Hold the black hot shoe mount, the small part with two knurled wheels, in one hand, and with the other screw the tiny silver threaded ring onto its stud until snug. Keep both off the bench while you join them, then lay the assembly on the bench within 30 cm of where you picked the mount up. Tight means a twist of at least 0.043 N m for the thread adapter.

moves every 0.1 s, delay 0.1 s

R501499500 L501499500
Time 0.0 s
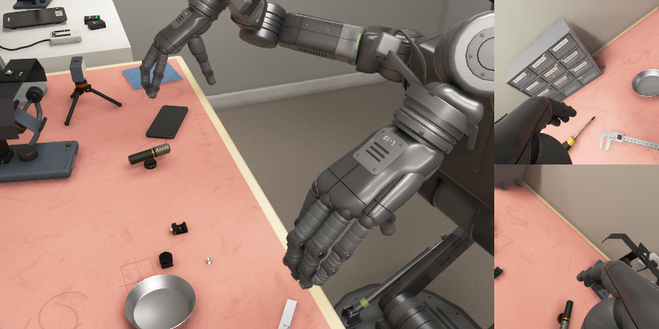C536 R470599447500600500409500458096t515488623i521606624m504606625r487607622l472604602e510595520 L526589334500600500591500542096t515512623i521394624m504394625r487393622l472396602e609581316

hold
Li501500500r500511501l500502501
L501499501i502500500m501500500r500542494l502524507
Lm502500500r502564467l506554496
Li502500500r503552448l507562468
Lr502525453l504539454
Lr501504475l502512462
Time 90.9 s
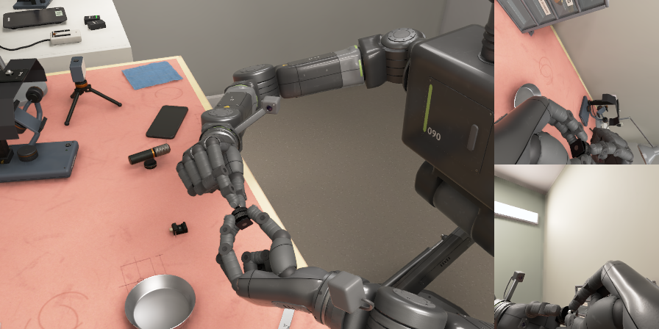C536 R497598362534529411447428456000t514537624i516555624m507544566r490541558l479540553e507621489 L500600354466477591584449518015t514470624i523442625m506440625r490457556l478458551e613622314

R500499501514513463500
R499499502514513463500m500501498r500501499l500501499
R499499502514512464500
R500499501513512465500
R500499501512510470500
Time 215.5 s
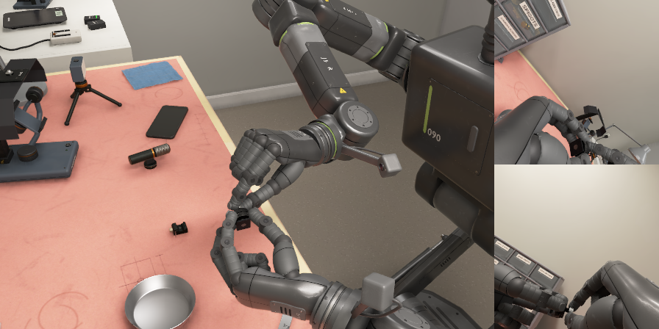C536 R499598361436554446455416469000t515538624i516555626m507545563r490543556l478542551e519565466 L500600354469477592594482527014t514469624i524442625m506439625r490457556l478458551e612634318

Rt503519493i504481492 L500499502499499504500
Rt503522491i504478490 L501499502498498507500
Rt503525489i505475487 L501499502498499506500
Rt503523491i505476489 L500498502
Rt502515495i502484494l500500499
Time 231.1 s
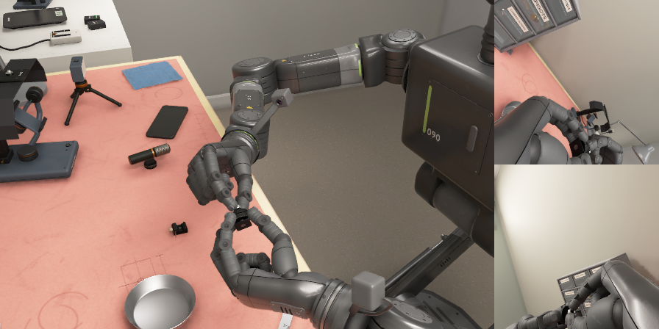C536 R498599361528519406417456466000t514538623i517555624m507544564r490542557l478541551e505612491 L500600354469478592593471525014t515469624i524442625m507438625r490457556l478458551e612631317

R500499501513509457500
R500500501514510456500t504513496r500501499
R501500501514510456500e506446492
R500499501513510457500
R501499501511508463500e505476489
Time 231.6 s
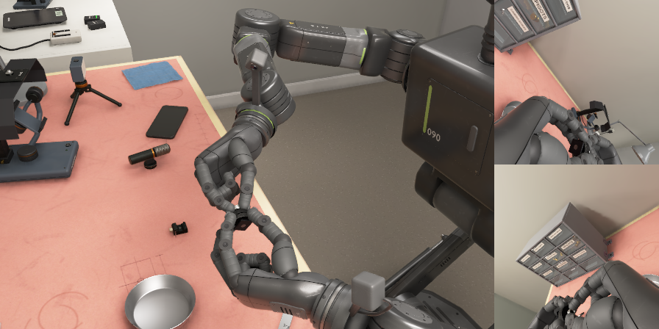C536 R497599361527520406407531480000t514538624i517555624m507545563r490543556l478542551e506586489 L500600354469478592593471525014t515469624i525442625m507438625r490457556l478458551e612631317

R501499501509506470500
R501499501505503483500t505514495i501491497
R500498501502501493500
hold
hold
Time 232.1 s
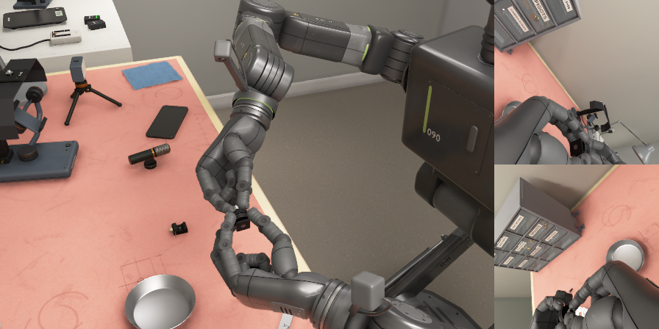C536 R498599361528521406419557489000t517538624i516556624m507545563r490543556l478542551e507583487 L500600354468478592592471525014t515469624i525442625m507438625r490457556l478458551e612631317

Rt502513495
hold
hold
R500499501501502495500
R500499501503503488500
R501499501506505480500
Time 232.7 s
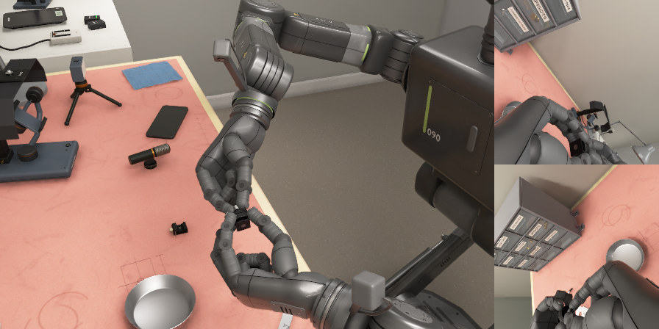C536 R498599361527520406421560490000t516538624i516556624m507545563r490543556l478542551e507583486 L500600354468478592592471525014t515469624i525442625m507438625r490457556l478458551e612631317

R501499501508506474500
R501499500508506473500
R501499500506504477500
R501499501504503485500
hold
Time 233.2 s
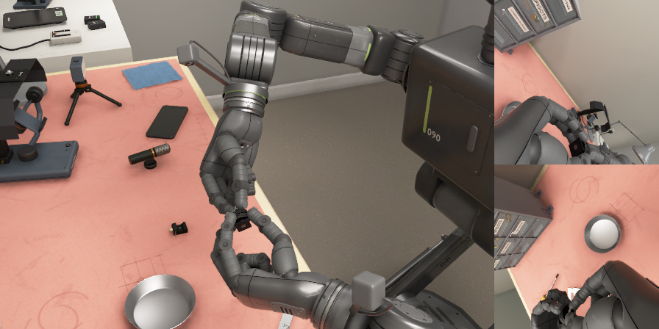C536 R498599361527521406449586504000t515538623i516556624m507545563r490543556l478542551e508583481 L500600354468478592592471525014t515469624i524442625m507438625r490457556l478458551e612631317

hold
hold
R501499501502502491500t505514495i502489496
R501499501505504481500t505515494i502488495e502499489
R501500501506505476500i502487495
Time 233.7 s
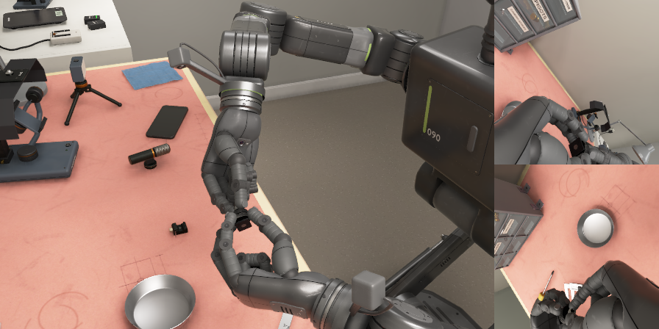C536 R498599361527521406459591508000t514538623i517556624m507545563r490543556l478542551e508583479 L500600354468478592592471525014t515469624i524442625m507438625r490457556l478458551e612631317

R501499501506504478500t504516494i502486495
R502499501504502485500t501509497i501492497m500501499r500501500
Rt497506498i501493497
R503498501500500499500t496506498i501491496
Rt497508497i502490496
